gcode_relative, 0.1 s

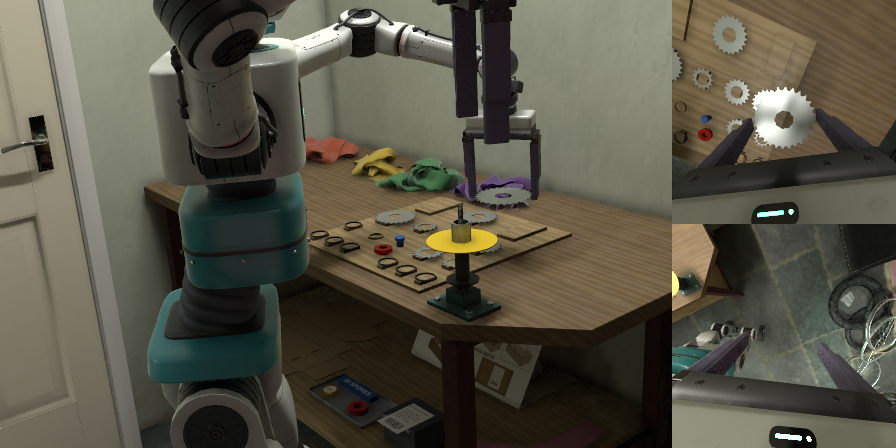R 333 -425 460, 0 0 -100, 0 -100 0, 128. L 540 305 147, 4 8 -100, 88 -47 0, 116. Base. Camera 136 -1299 650, 4 95 -32, 99 -6 -8

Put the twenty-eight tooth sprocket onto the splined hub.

T2 G91 G1 X-10.4 Y-17.1 Z13.5 A0.0 B0.0 C0.0 S106.0
